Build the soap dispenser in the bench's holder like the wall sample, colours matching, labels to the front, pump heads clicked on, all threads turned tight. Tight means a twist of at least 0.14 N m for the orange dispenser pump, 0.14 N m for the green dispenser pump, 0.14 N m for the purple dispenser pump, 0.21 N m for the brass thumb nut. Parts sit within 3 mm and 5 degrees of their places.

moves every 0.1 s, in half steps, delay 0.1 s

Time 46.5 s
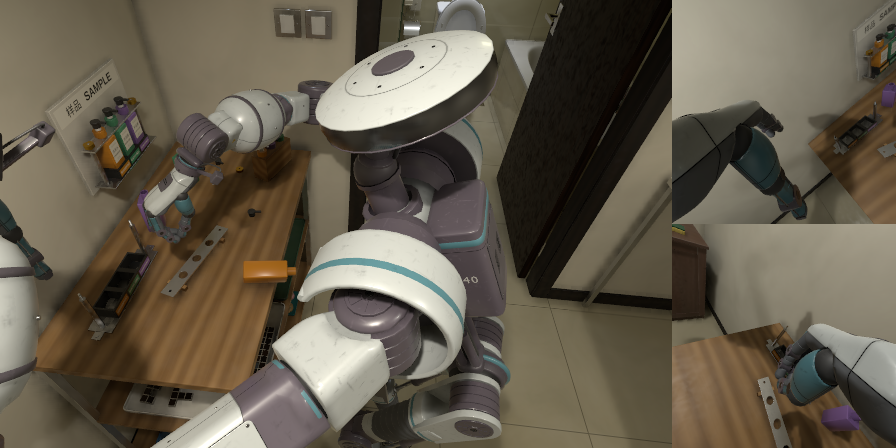C545 R403677423501600500409501458000t522552651i533569653m509566653e485650529 L379613347500600501595500470119t522514652i530370654m506370654e421633253

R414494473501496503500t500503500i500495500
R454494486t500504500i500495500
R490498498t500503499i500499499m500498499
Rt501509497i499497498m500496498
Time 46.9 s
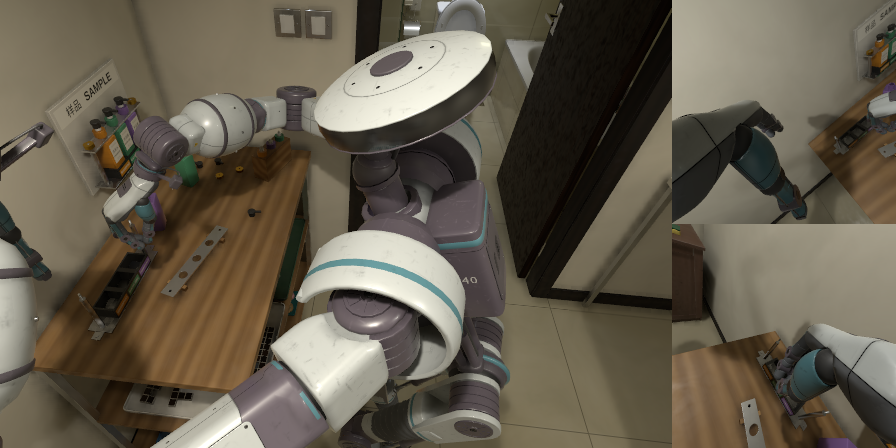C545 R386676417501600501411501455000t521550653i534567655m509565655e473649520 L378613347500600501595500470119t521514652i530370654m506370654e421633253

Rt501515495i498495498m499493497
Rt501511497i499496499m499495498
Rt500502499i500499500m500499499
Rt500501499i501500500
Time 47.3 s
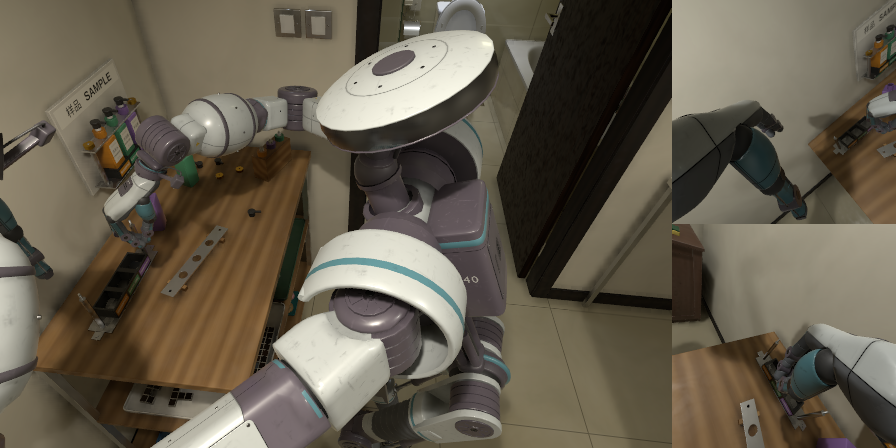C545 R386676418500600500410500455000t522553653i533566654m509564654e474649521 L379612347500600501595500470119t521514652i530370654m506370654e421633253

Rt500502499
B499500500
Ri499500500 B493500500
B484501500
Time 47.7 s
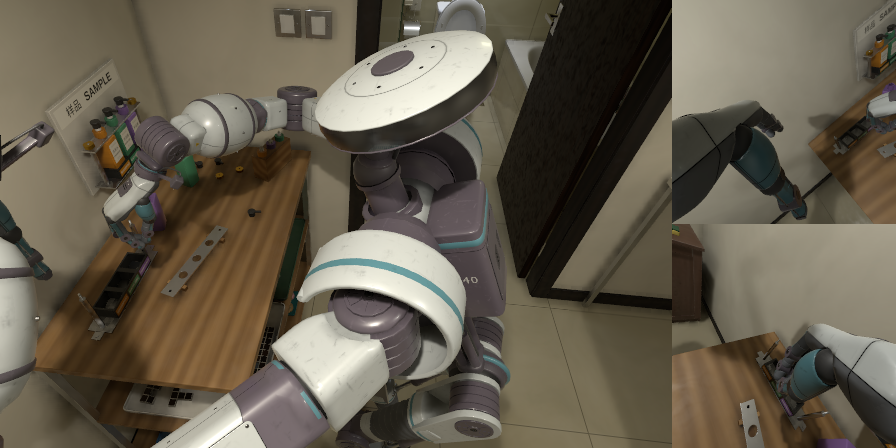C545 R386676417500600500410500455000t522552653i534566654m509564654e474649521 L379613347500600501595500470119t521514652i530370654m506370654e421633253

B473501500
Ri500499500 B464502500
B455502500
B447503500
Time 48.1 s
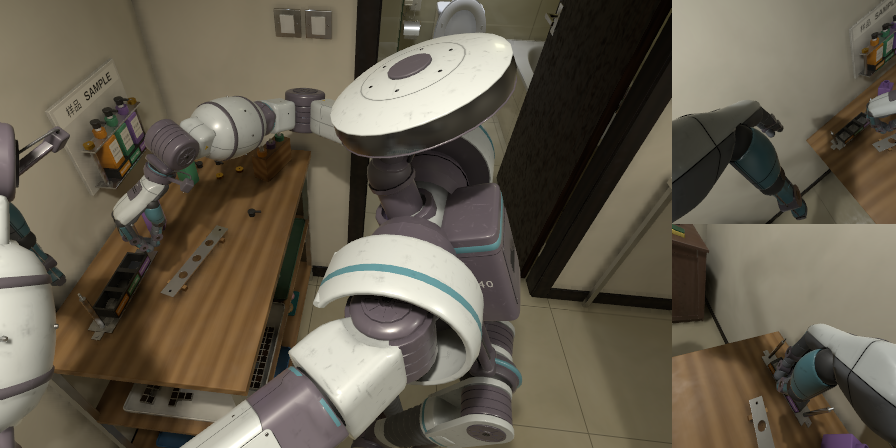C545 R394676414500600500410500455000t522552653i533567654m509565654e482649517 L386613344501600501595500470119t521514652i530370654m506370654e430633250

B440503499
B434503499
B430503499
B427503500
